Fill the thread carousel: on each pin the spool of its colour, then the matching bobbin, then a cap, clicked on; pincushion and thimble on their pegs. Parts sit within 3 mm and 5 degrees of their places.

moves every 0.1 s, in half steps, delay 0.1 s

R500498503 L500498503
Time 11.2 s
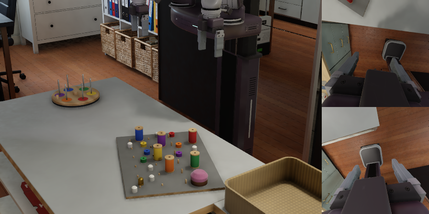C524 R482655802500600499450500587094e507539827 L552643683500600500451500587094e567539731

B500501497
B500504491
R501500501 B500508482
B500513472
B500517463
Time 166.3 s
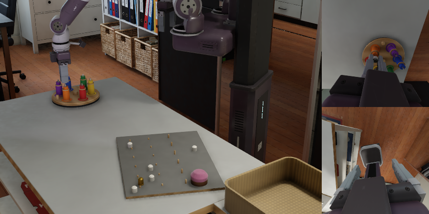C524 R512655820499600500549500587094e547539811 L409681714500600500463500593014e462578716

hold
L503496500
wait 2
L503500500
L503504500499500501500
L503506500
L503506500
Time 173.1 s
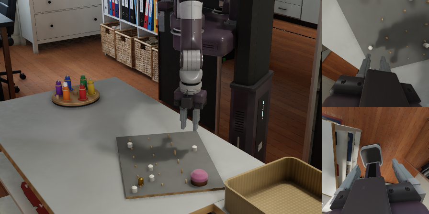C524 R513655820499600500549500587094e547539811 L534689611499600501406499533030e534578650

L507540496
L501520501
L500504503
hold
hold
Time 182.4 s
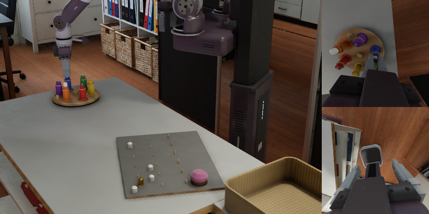C524 R513655820499600500549500587094e547539811 L406685742500600500485500599015e460585733

hold
hold
L503506500500500500509
L503504500
L503500500500500500509
L503494500500500500509
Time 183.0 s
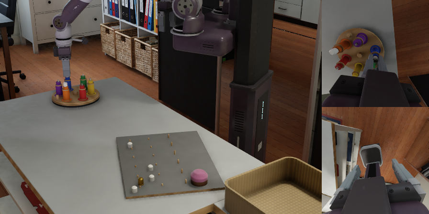C524 R512655820499600500549500587094e547539811 L406685742500600500485500599015e460585733

L503490500
L503486500
L503484500500500500509
hold
hold
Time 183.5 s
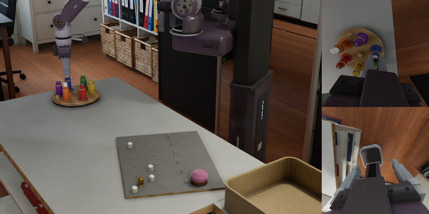C524 R512655820499600500549500587094e547539811 L406684742501600500485500599016e460584733

hold
L503496500499500501510
L503496500499500501509
L504496498
L506478497500498500500
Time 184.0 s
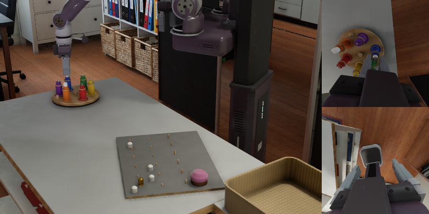C524 R512655820499600500549500587094e547539811 L406683742500600499485501599024e460583733

L510460490500494500500
L526456461500486500500
L543460431500474500500
L554472413500468500500
L558488409501466499505
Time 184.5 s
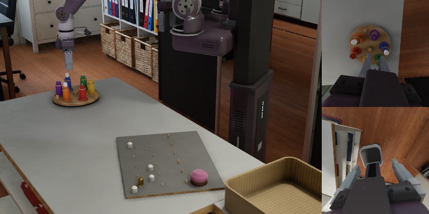C524 R513655820499600500549500587094e547539811 L414674729499600500468500595024e466570725

L559500408501464499500
L558504406499462499500
L558504409499464499500
L559504408499464499500
L558506406500464500500
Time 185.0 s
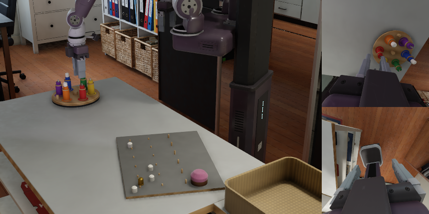C524 R512655820499600500549500587094e547539811 L429674703500600500438499578029e473563710

L559506408500464500500
L559506408499464499500
L558504406497464500500
L558504406497464500500
L559506408499464499500
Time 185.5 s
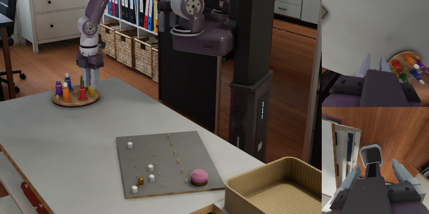C524 R512655820499600500549500587094e547539811 L445676678499600500415499553029e480562694

L558506409499464499500
L557504408499464499500
L556504405499464499500
L557506408499464499500
L558506409499464499500
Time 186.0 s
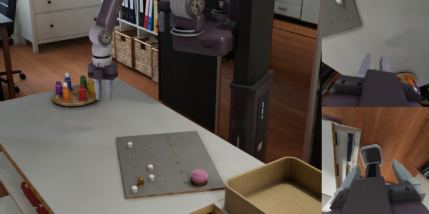C524 R512655820499600500549500587094e547539811 L460678652499600501402499521029e489564678

L558506409497464500500
L558508406497464500500
L557512408499466499500
L554522411499466499500
L553534415499468499500
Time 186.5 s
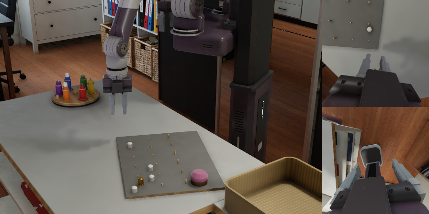C524 R513655820499600500549500587094e547539811 L475682627499600501401500488029e498571664

L543554431499474499500
L531564450497480500500
L518556473497488500500
L507538490
L503518500
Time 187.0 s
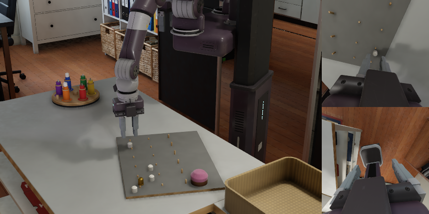C524 R513655820499600500549500587094e547539811 L482696615500600500404500473029e501585655

L501504501
hold
hold
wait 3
L500498503
hold
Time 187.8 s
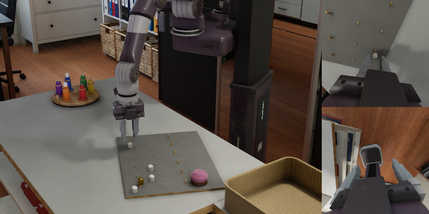C524 R513655820499600500549500587094e547539811 L482697615500600500404500473029e501585655

hold
hold
L501514501
L501528501
L501528501
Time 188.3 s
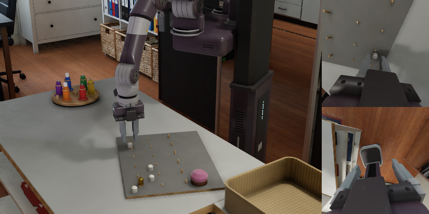C524 R513655820499600500549500587094e547539811 L482700615500600500404500473029e501588654

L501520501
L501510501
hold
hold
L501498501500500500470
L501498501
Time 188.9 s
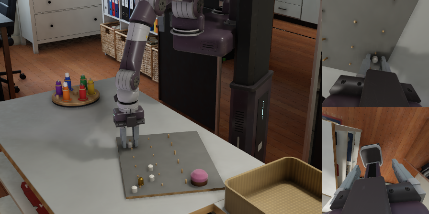C524 R513655820499600500549500587094e547539811 L482703615500600500404500473029e500591653

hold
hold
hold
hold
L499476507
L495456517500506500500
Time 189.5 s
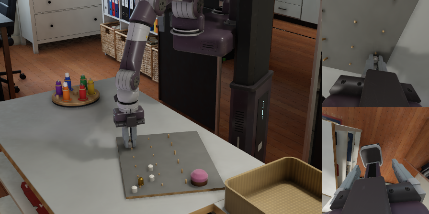C524 R513655820499600500549500587094e547539811 L482701616500600500404500473014e500589654

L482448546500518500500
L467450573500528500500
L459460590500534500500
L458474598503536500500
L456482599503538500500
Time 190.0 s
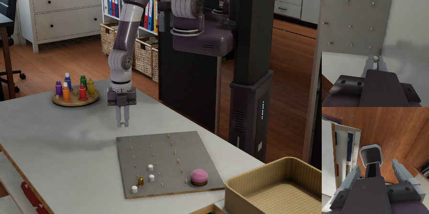C524 R513655820499600500549500587094e547539811 L473690635500600499400500498014e494574666

L455486598501538501500
L458488598501538501500
L458488598503538500500
L456486599501538499500
L458488600500538500500
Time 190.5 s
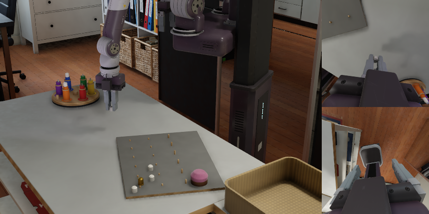C524 R512655820499600500549500587094e547539811 L460687662500600499406500534014e485568682

L458488598501538501500
L458488598503538500500
L456488599503538500500
L456488599501538501500
L458488598501538501500
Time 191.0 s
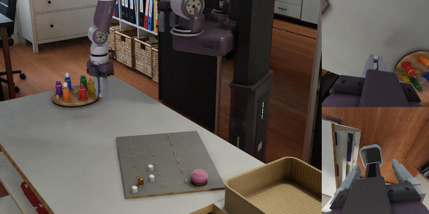C524 R512655820499600500549500587094e547539811 L448684688500600499424501565014e477564699

L458486598503538500500
L456486599503538500500
L455488600501538501500
L456488599501538501500
L458488598503538500500
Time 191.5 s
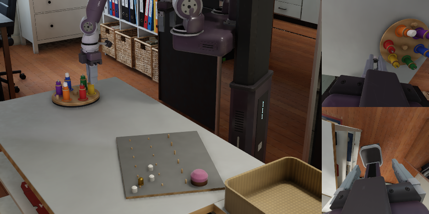C524 R512655820499600500549500587094e547539811 L436681715500600499451501587014e473564717

L458488598503538500500
L456490596501538501500
L459496593501536501500
L464502585500532500500
L475508559500522500500
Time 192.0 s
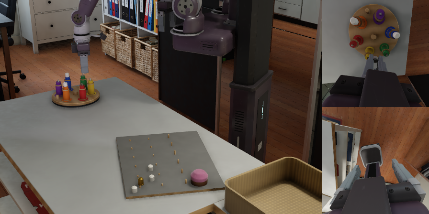C524 R512655820499600500549500587094e547539811 L425679740500600499483501599014e469569732

L485514533501514501500
L495510514
hold
hold
hold
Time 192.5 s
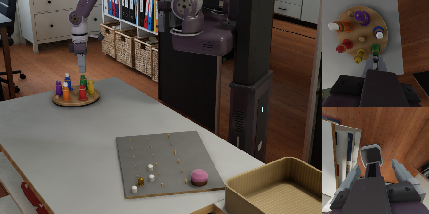C524 R513655820499600500549500587094e547539811 L422681744500600500489500599014e467572735

hold
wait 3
L504498498
hold
hold
hold
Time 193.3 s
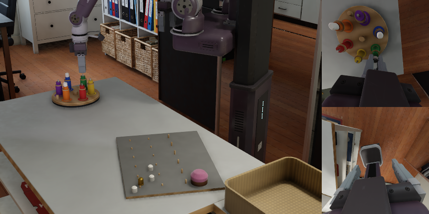C524 R512655820499600500549500587094e547539811 L423681744500600500489500599014e467572734

L501502501
L501506501
L501506499
L501506499
L503506500
L501506501
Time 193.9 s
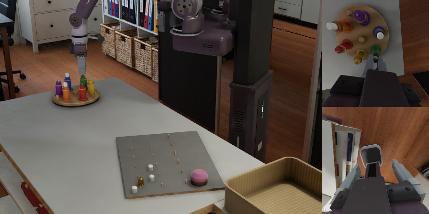C524 R512655820499600500549500587094e547539811 L422683744500600500489500599014e467574735

hold
hold
hold
L503508500
L503516500
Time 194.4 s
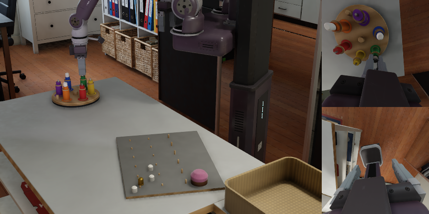C524 R512655820499600500549500587094e547539811 L422685744500600500489500599014e466575735

L503518500
L501520499
L501522499
hold
L503514500
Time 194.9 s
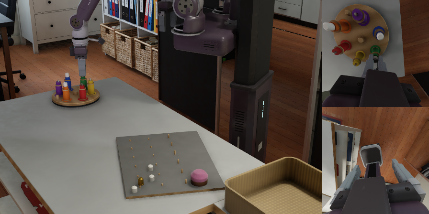C524 R513655820499600500549501587094e547539811 L422685744499600500489500599014e466576735

L503508500
L503506500
hold
hold
L501506499500500500509
L501504499
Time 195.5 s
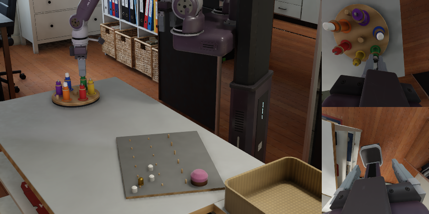C524 R513655820499600500549500587094e547539811 L422685744500600500489500599014e466575735

L503500500500500500509
L503496500500500500509
L503490500
L503486500
L501486501500500500509
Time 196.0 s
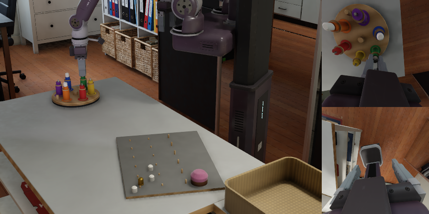C524 R512655820499600500549500587094e547539811 L422685744500600500489500599016e466575735

hold
hold
hold
L503494500501500501510
L503494500501500501509
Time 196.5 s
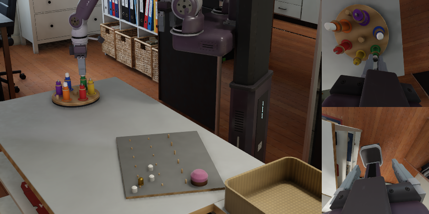C524 R512655820499600500549500587094e547539811 L422684744500600500489500599026e467574734

L504496498
L503480494
L502464483500496500503
L507468446499488499500
L510482408499482499500
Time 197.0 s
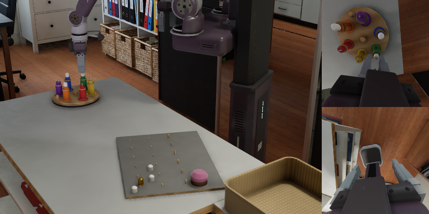C524 R512655820499600500549500587094e547539811 L423679741499600500487500599028e468569731

L512492393500480500500
L513498389500480500500
L516500389500480500500
L518500390497478500500
L521498390497478500500
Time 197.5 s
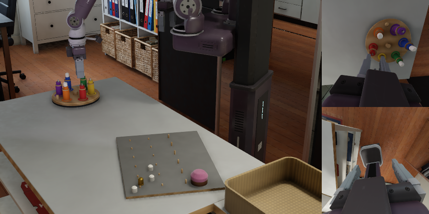C524 R512655820499600500549500587094e547539811 L426678712500600501468499595027e470567713

L523498390497478500500
L528498392499478499500
L531498392500478500500
L532498393499478501500
L533498394497478500500
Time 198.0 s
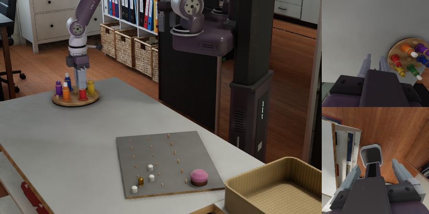C524 R512655820499600500549500587094e547539811 L432677682499600501449499586027e474567695

L538498396499478499500
L542500397499480499500
L545500397497480500500
L546498398496480502500
L548498399496482502500
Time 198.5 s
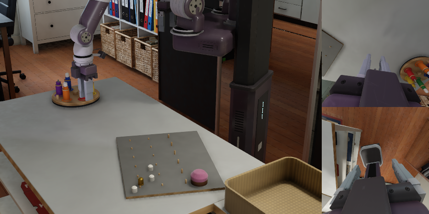C524 R512655820499600500549500587094e547539811 L443678653499600501433499574027e481569679

L552498401496482502500
L556498402494482503500
L558498403494482503500
L561498406496482502500
L564498406494482503500
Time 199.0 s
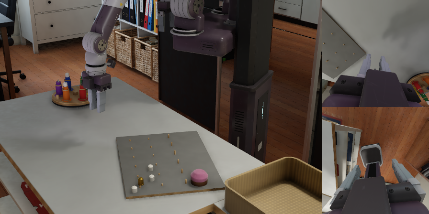C524 R512655820499600500549500587094e547539811 L457677627497600498421499562027e491573666

L566500409494484503500
L569500412493484502500
L572498414493484502500
L575498417494486500500
L578498420494486500500
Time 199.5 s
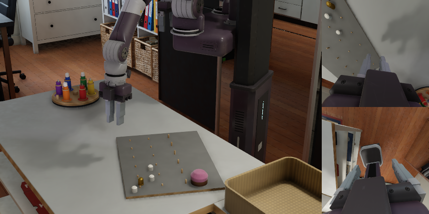C524 R513655820499600500549500587094e547539811 L476677602495600493413499549027e503578654

L580500421494486503500
L581502422494486503500
L578504428494488500500
L561522444494490500500
L541542462
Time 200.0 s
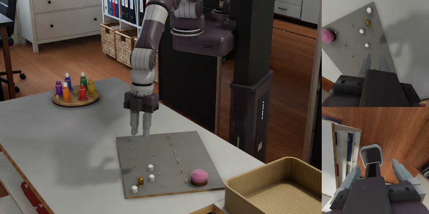C524 R513655820499600500549500587094e547539811 L497678581495599489407499538027e515589646

L521562481497496500500
L507570496
L501560501
L499540501
L499520501
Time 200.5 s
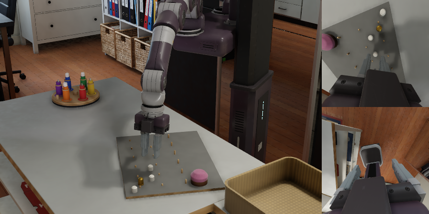C524 R513655820499600500549500587094e547539811 L501694577495599488407500535027e516604643

hold
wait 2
L500498503
hold
L499498504
hold
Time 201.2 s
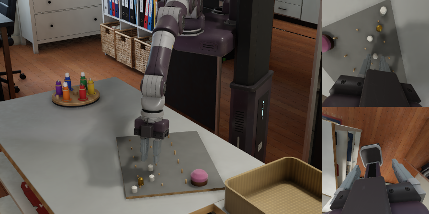C524 R513655820499600500549500587094e547539811 L500696577495599487407500535027e516604643

L499496504
L500496503
hold
L501500501
L501514501
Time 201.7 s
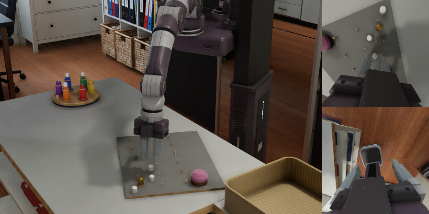C524 R513655820499600500549500587094e547539811 L500696578495599487407500535027e516604643

L501526501499500499500
L501526501
L500520503
L500510503
hold
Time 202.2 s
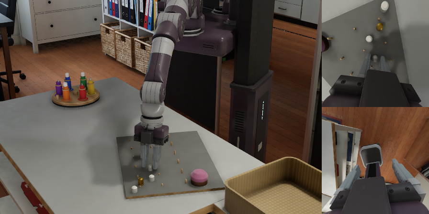C524 R513655820499600500549500587094e547539811 L500702577496599487406501535027e516610643

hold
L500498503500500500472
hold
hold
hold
